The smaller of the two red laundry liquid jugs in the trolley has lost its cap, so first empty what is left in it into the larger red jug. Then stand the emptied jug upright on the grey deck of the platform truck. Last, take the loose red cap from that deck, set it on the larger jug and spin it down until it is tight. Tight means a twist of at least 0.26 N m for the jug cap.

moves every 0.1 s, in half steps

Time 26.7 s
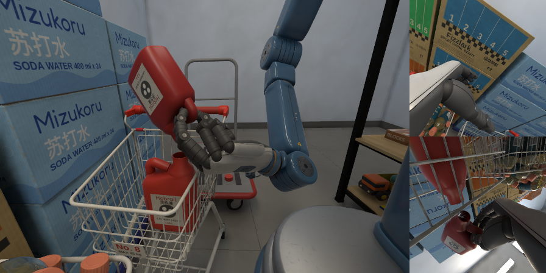C520 R491523351441431541434513426014t521550676i533588677m508583677r486561579l469560572e567491432 L459449291463544582590496543136t521515675i530352677m506351678r482350673l460353646e588461185

hold
hold
hold
hold
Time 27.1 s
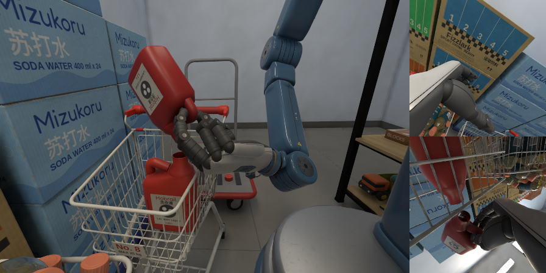C520 R491523351441431541434513426014t521550676i533588677m508583677r486561579l469560572e567491432 L459449291463544582590496543136t521515675i530352677m506351678r482350673l460353646e588461185

hold
R500494504495500493500
R496488507488500484500
R491486511483500478500e502490533
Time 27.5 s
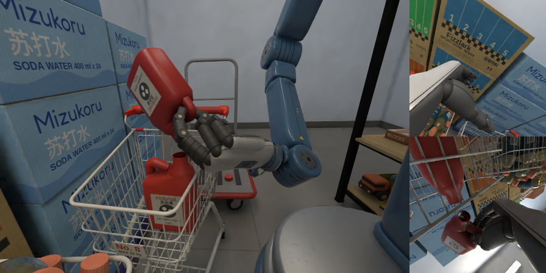C520 R490522352436438545435514426014t521550676i533588677m508583677r486561579l469560572e568491434 L459449291463544582590496543136t521515675i530352677m506351678r482350673l460353646e588461185

R487488515480498475500
R481490517478498471500
R479494520476498470500
R477496519474500469500
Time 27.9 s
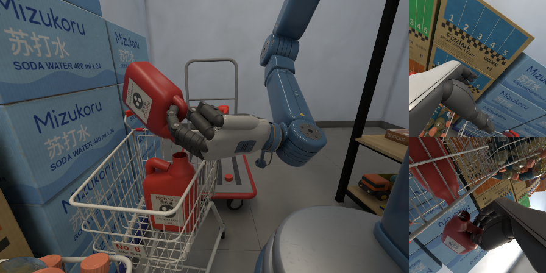C520 R485522355425460552439515423014t521550676i533588677m508583677r486561579l469560572e569489442 L459449291463544582590496543136t521515675i530352677m506351678r482350673l460353646e588461185

R478492522476500470500
R483464520477506473500
R490432522481512477500e502486529
R496406530481518482500e505488524
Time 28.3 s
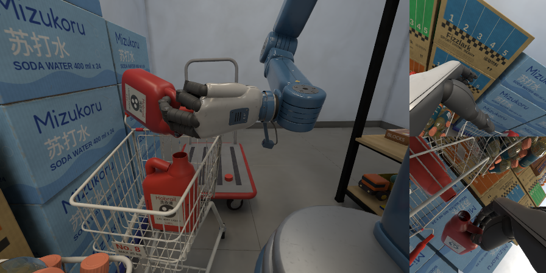C520 R482515360422484560438516424014t521550676i533588677m508583677r486561579l469560572e570486449 L459449291463544582590496543136t521515675i530352677m506351678r482350673l460353646e588461184

R502396545482524483500e508490523
R506402566481528484500e514492524
R505412579481530484500e514490524
R504430593480532486500e513486529
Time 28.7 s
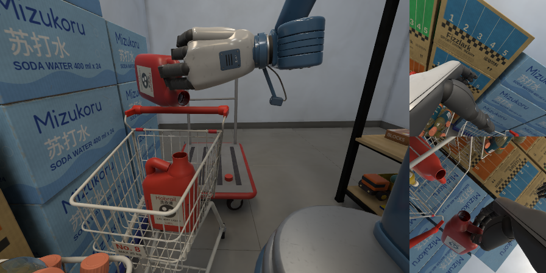C520 R483498375433503575427515434014t521550676i533588677m508583677r486561579l469560572e573483455 L459449291463544582590496543136t521515675i530352677m506351678r482350673l460353646e588461185

R505442600478532487500t501528490i498484494m499483491e514484531
R506458605478532487500e516482537
R506468610478532490500e518478541
R505482614478532490500e519474543
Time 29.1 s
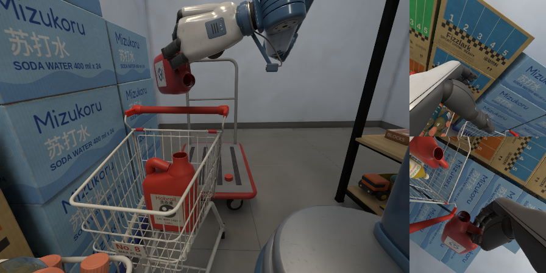C520 R484491396451523584416513448014t521550676i533588677m508583677r486561579l469560572e576479463 L459449291463544582590496543136t521515675i530352677m506351678r482350673l460353646e588461185

R504494616476532490500e523470548
R504504616475532492500e525468549
R503512615476532493500e528462551
R504524616476532493500e533460551
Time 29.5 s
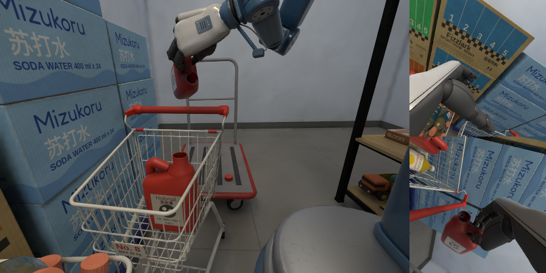C520 R486494419472541587408512464014t521550676i533588676m508583677r486561579l469560572e582472474 L459449291463544582590496543136t521515675i530352677m506351678r482350673l460353646e588461184

R503530615475532495500e534456552
R504540613474530497500e537456552
R503544610473530498500e539454548
R503552606472530500500e539456544
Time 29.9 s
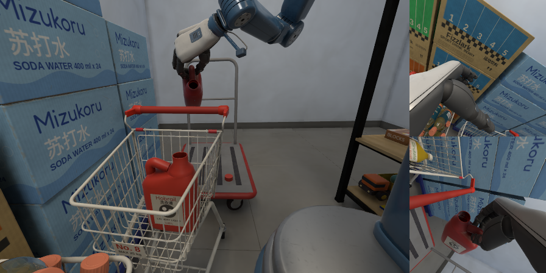C520 R487504441491558581402510482014t521550676i533588676m508583677r486561579l469560572e589463485 L459449291463544582590496543136t521515675i530352677m506351678r482350673l460353646e588461184

R503556603474528501500
R503564599476528502500
R504566597475526504500
R503570594475526507500
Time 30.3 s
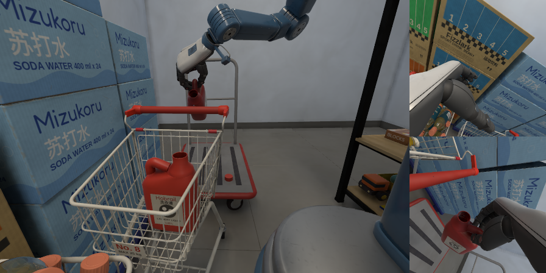C520 R488518460505572569400508499014t521550676i533588676m508583677r486561579l469560572e597455491 L459449292463544582590496543136t521515675i530352677m506351678r482350673l460353646e588461184

R504574593475526507500
R504578588475526507500
R504580585476526509500e523486509
R503584583478526510500e520496502
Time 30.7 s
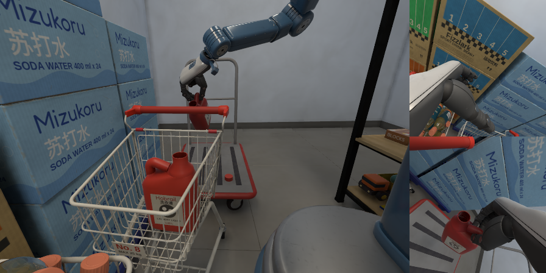C520 R488535477514583553402506517014t521550676i533588676m508583677r486561579l469560572e603451494 L459449292463544582590496543136t521515675i530352677m506351678r482350673l460353646e588461184

R504588581478524510500
R506590577477524512500
R507590576479524513500
R507594571479526516500t503529489
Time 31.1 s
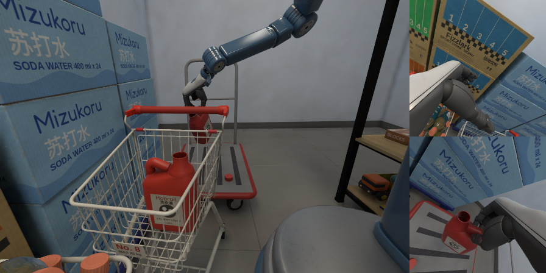C520 R489554491517592536406504533014t521550676i533588676m508583677r486561579l469560572e606452493 L459449292463544582590496543136t521515675i530352677m506351678r482350673l460353646e588461184

R506596569479526516500
R509598568481526517500
R507598567481526517500
R510600562482528519500e495546458
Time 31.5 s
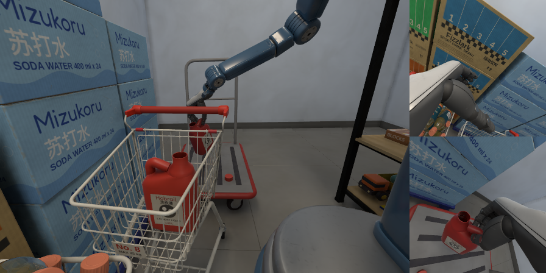C520 R489575504513597519414502550014t521550676i533588676m508583677r486561579l469560572e608460486 L459449292463544582590496544136t521515675i530352677m506351678r482350673l460353646e588461184

R510598559481528521500e489548455
R511594553482528522500e488552449
R511586545484528523500e485554445
R509566533487526522500
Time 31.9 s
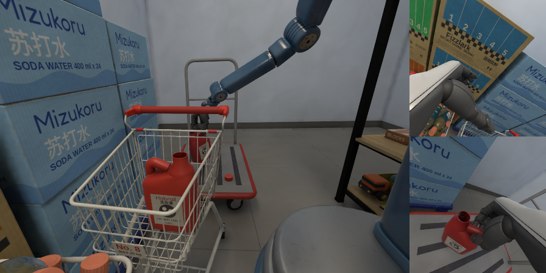C520 R490593513501600503425499566014t521550676i533588676m508583677r486561579l469560572e605469478 L459449292463544582590496544136t521515675i530352677m506351678r482350673l460353646e588461185

R509548521489524519500
R507528511493518517500
R507516504496514511500
hold
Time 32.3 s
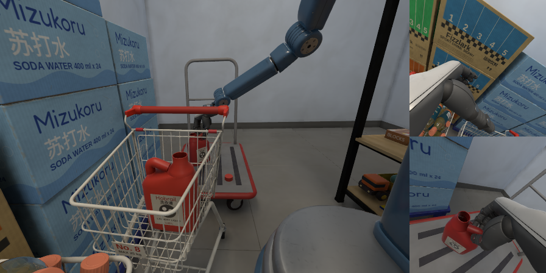C520 R490598516492600497434497575014t521550676i533588676m508583677r486561579l469560572e604474472 L459449292463544582590496543136t521515675i530352677m506351678r482350673l460353646e588460185

R502500497501502503500
hold
hold
hold
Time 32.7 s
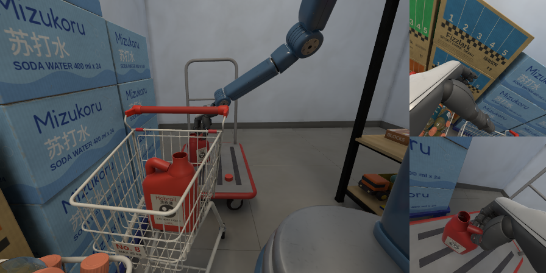C520 R490599515491600497434496575014t521550676i533588676m508583677r486561579l469560572e604475471 L459449292463544582590496543136t521515675i530352677m506351678r482350673l460353646e588460185

hold
hold
R499496497
hold
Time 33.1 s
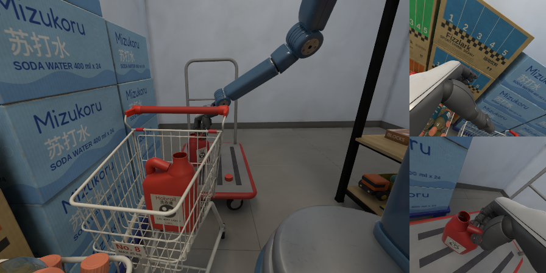C520 R490599515491600497434496575014t521550676i533588676m508583677r486561579l469560572e604475471 L459449292463544582590496544136t521515675i530352677m506351678r482350673l460353646e588460185

R499496497
hold
hold
hold
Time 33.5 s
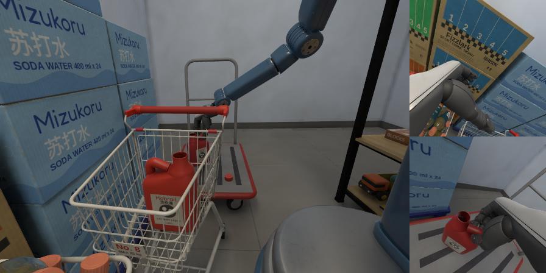C520 R490599515491600497434496575014t521550676i533588676m508583677r486561579l469560572e604475470 L459449292463544582590496543136t521515675i530352677m506351678r482350673l460353646e588460185

hold
hold
hold
hold
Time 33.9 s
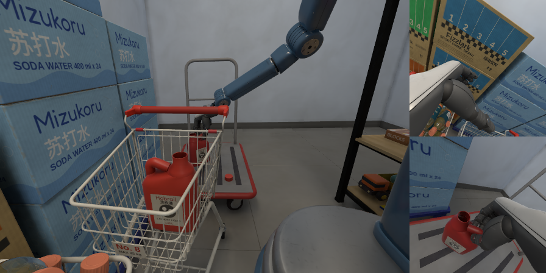C520 R490599515491600497434496575014t521550676i533588676m508583677r486561579l469560572e604475470 L459449292463544582590496543136t521515675i530352677m506351678r482350673l460353646e588460185

hold
hold
hold
hold
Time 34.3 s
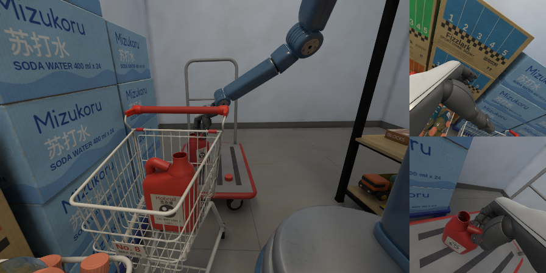C520 R490599515491600497434496575014t521550676i533588676m508583677r486561579l469560572e604475471 L459449292463544582590496543136t521515675i530352677m506351678r482350673l460353646e588460185

hold
hold
hold
hold
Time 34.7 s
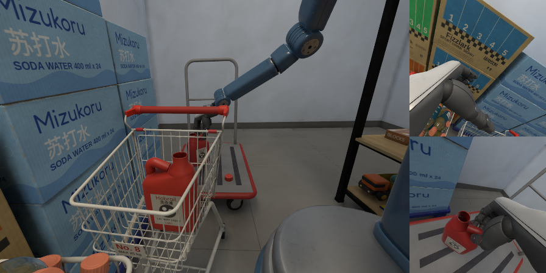C520 R490599515491600497434496575014t521550676i533588676m508583677r486561579l469560572e604475471 L459449292463544582590496543136t521515675i530352677m506351678r482350673l460353646e588460185

hold
hold
hold
hold
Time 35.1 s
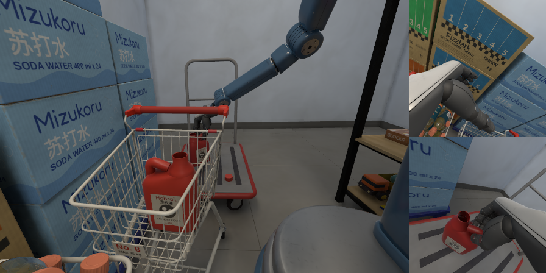C520 R490599515491600497434496575014t521550676i533588676m508583677r486561579l469560572e604475471 L459449292463544582590496543136t521515675i530352677m506351678r482350673l460353646e588460185

Rt504529489i498484494m500484492
R500500500e497506501 L501502498e497508501
R501514498e497518501 L501516498e497520501
R501532498e496534500 L503534499e499536502
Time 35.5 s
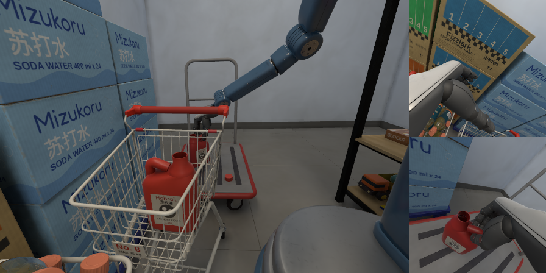C520 R490601515491600497434496575014t521550676i533588676m509583677r486561579l469560572e604476471 L459451292463544582590496543136t521515675i530352677m506351678r482350673l460353646e588462185

R501544498e495546497 L503546499e502544501
R500546500e495548497 L503548499e502548501
R500538500e499544502 L502540497e497544501
R501522498e504532505 L502524497e494534499
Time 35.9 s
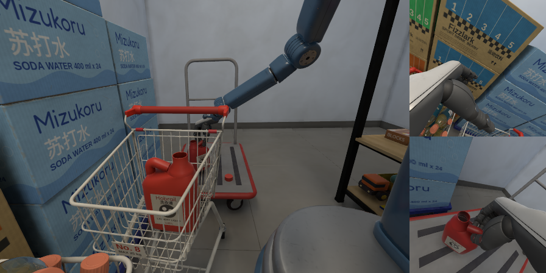C520 R490610515491600497434496575014t521550676i533588676m509583677r486561579l469560572e604485470 L459460292463544582590496544136t521515675i530352677m506351678r482350673l460353646e588471185

Le492516498
hold
hold
hold
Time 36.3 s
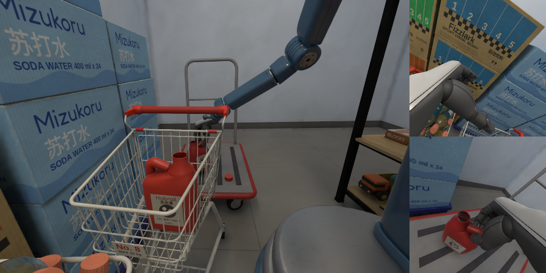C520 R490611515491600497434496575014t521550676i533588676m509583677r486561579l469560572e605487471 L459461292463544582590496544136t521515675i530352677m506351678r482350673l460353646e588473185

R500498500
hold
R502502501499500502500
R503506499
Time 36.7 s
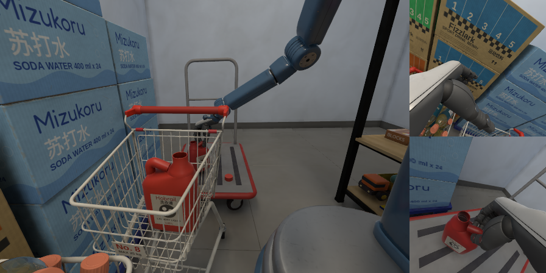C520 R490611515491600497434496575014t521550676i533588676m509583677r486561579l469560572e604487471 L459461292463544582590496543136t521515675i530352677m506351678r482350673l460353646e588473185

R503508499496500502500
R500508500
R501508503498502503500
R501508498
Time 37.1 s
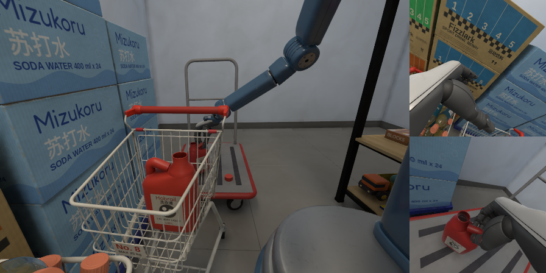C520 R490614515489599495435497576014t521550676i533588676m509583677r486561579l469560572e603488470 L459461292463544582590496544136t521515675i530352677m506351678r482350673l460353646e588473185

R503508499
R501510498500500500500
R501510498
R501510498
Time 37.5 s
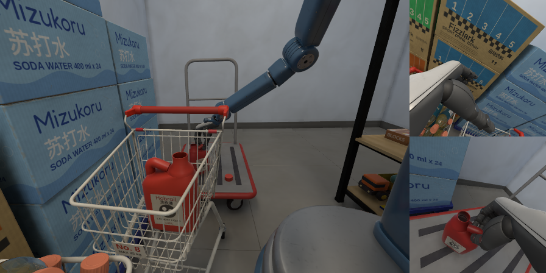C520 R490616515489599495435497576014t521550676i533588676m509583677r486561579l469560572e601489469 L459461292463544582590496544136t521515675i530352677m506351678r482350673l460353646e588473185

R501508498
R501496498
R503496499
hold
